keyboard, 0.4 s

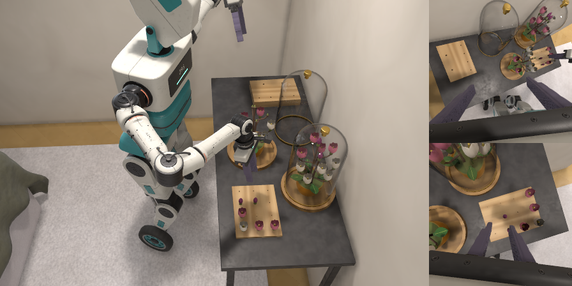R 127 1160 854, 19 98 -8, -39 0 -92, 42. L 103 891 1386, 21 90 -37, -16 -34 -93, 128. Base. Camera 1336, -1 75 66, 100 1 0

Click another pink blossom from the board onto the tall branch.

R> a26 f63 s65 e5 z4
